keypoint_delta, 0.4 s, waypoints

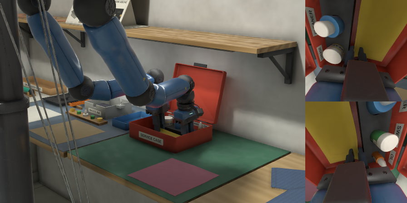R 140 620 1761, 9 99 8, 73 -12 68, 16. L 28 618 1879, 9 99 8, -72 12 -68, 16. Base. Camera 1425, 0 26 97, 100 0 0

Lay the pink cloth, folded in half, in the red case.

R482451482506499505506497505 L481451481506499506506497506 B500500500
